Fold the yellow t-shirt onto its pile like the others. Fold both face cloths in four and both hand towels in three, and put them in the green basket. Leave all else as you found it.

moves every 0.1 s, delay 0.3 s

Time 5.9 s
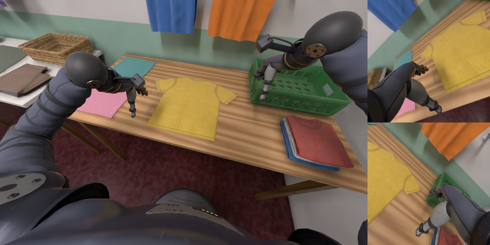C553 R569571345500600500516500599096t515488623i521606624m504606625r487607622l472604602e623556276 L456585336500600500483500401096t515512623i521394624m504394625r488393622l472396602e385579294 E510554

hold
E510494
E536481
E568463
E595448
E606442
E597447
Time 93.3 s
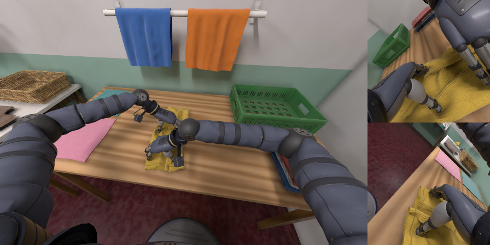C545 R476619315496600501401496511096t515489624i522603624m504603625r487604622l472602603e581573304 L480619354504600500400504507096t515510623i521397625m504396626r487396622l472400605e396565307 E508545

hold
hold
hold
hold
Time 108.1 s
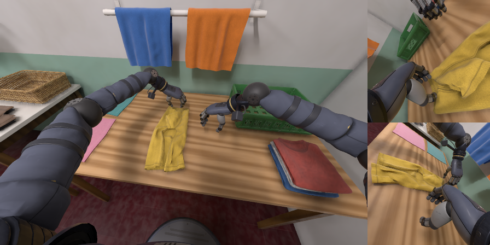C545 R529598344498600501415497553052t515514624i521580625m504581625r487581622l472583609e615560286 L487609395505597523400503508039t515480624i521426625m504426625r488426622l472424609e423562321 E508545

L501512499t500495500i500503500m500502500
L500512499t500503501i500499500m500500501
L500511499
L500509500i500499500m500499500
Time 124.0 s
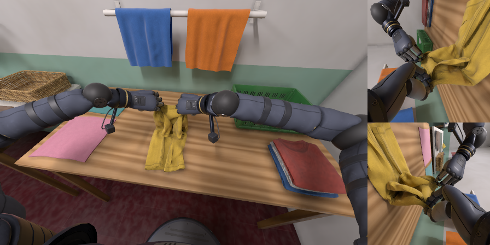C545 R501585353500567575400496504001t516541623i521557625m505557625r488552622l472555609e602556297 L466584357511565575401503511000t516458621i521443625m504443624r488447621l473445609e372556280 E508545

R500504494 L500505493
R500502497501500500500
hold
R500500500
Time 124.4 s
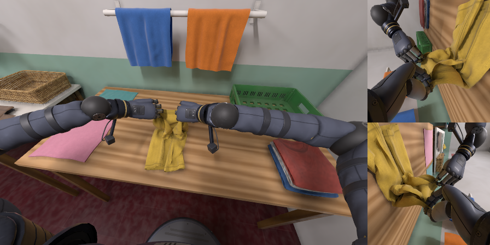C545 R501588349501562579400497503001t516541623i521557625m505557625r488552622l472555609e603560297 L466587353512560579401503512000t516458621i521443625m504443624r488447621l473445609e370557276 E508545

hold
L501500500501500500500 B499500500
B490500500
B475500501
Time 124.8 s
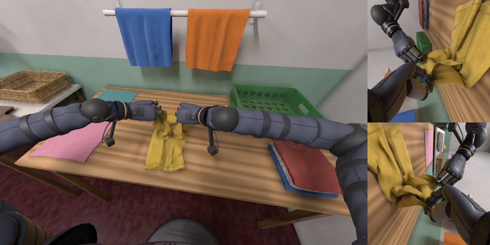C545 R501588349501561579400497503001t516541623i521557625m505557625r488552622l472555609e603560296 L466588352512560579401503512000t516458621i521443625m504443624r488447621l473445609e370557276 E508545

L499497496 B461500501
B454500501
B455500501
B464500500
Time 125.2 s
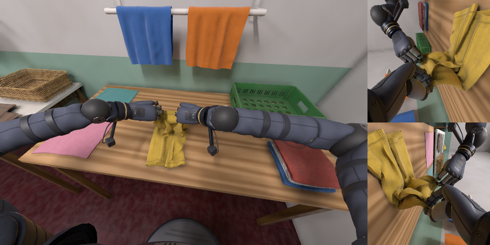C545 R501589349501562579400497503001t516541623i521557625m505557625r488552622l472555609e603560295 L466588352512560579401503512000t516458621i521443625m504443624r488447621l473445609e370557275 E508545

B480500500
hold
hold
hold
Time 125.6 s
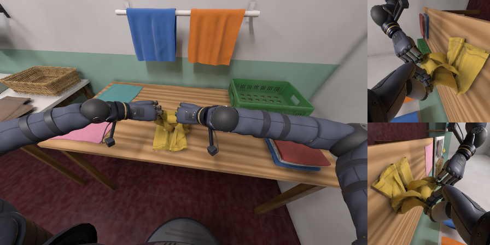C544 R501588349501561579400497503001t516541623i521557625m505557625r488552622l472555609e603560298 L466587353512559580401503512000t516458621i521443625m504443624r488447621l473445609e370557277 E508545

hold
hold
hold
hold
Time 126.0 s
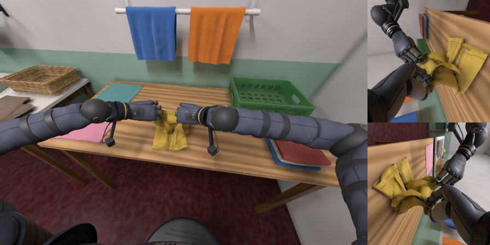C545 R501588349501561579400497503001t516541623i521557625m505557625r488552622l472555609e603560296 L466588352512560579401503512000t516458621i521443625m504443624r488447621l473445609e370557276 E508545

R500503497503500500500 L499503497503500500500
R499506493506500499500 L499506492506499500500
R499509489509500499500 L499510487509499500500
R499511487512500499500 L498512485511499499500
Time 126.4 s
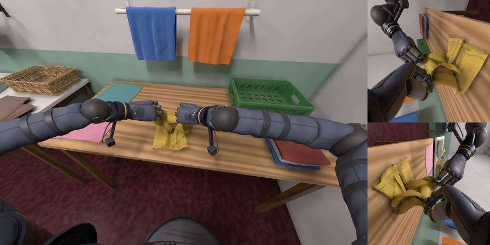C545 R501589348501560580400497503001t516541623i521557625m505557625r488552622l472555609e603561296 L466588352512558581401503512000t516458621i521443625m504443624r488447621l473445609e370557275 E508545

R499514487513500498500 L498514484512499499500
R498514488514500498500 L498514485513499499500
R499514488514500499500 L498515486513499499500
R499515488513500499500 L499515487513499500500e498517487
